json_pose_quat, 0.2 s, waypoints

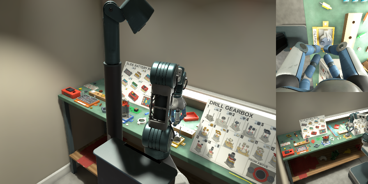R 455 217 135, 1 0 -100, 70 -71 0, 19, tips 0 -18 158, 19 0 158, 0 19 158, -19 0 158. Base. Camera -502 -284 791, 71 57 -41, 63 -78 1
{"arm": {"position": [0.455, 0.217, 0.135], "rotation": [0.000, -0.925, -0.380, -0.003], "gripper": 0.019, "thumb": [0.000, -0.018, 0.158], "index": [0.019, 0.000, 0.158], "middle": [0.000, 0.019, 0.158], "ring": [-0.019, 0.000, 0.158]}, "base": [0.000, 0.000, 0.000]}

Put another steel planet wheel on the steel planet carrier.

{"arm": {"position": [0.455, 0.217, 0.149], "rotation": [0.001, -0.925, -0.380, -0.001], "gripper": 0.018, "ring": [-0.019, 0.000, 0.157]}}
